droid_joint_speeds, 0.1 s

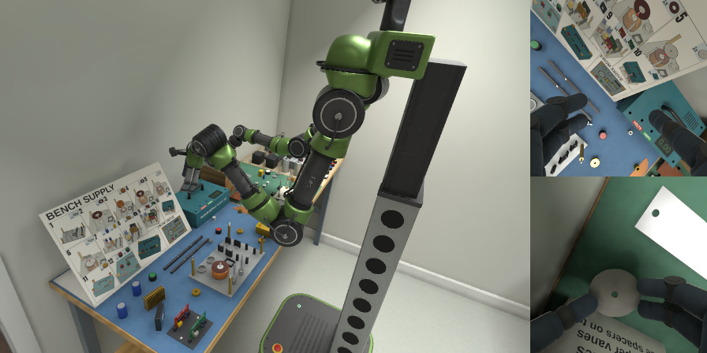R joints 7 32 59 30 -63 128, 708 -250 833, 0 0 -100, -80 -61 0, 34, tips 0 -27 129, 12 24 131, -12 24 131. L joints 15 6 133 36 -92 132, 534 267 1064, 37 4 -93, 67 -70 24, 62, tips 0 40 145, 12 -40 147, -12 -39 146. Torso joints 648. Base. Camera -70 938 1556, 37 -81 -46, -88 -46 9

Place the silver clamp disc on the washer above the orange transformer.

[0.19, -0.28, 0.81, -0.01, -0.56, 0.10, 0.84, 0.000, 0.000, 0.000, 0.000, 0.000, 0.000, 0.000, 0.000, 0.000, 0.00, 0.00, 0.00, 0.00, 0.00, 0.00, 0.51, 0.000, 0.000, 0.000, 0.000, 0.000, 0.000, 0.000, 0.000, 0.000, 0.000, 0.000, 0.000, 0.00]
